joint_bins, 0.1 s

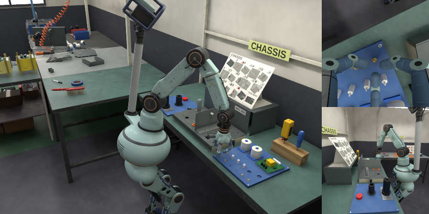R joints 50 28 120 15 28 -100, 243 -325 27, 0 1 -100, 80 60 0, 21, tips 0 -21 132, 15 9 132, -15 9 132. Torso joints 251. Base. Camera -631 -1295 961, 40 80 -45, 90 -44 0

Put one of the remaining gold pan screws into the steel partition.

128 128 128 128 128 128 21 128 129 128 128 128 128 129 127 128 128 128 128 128
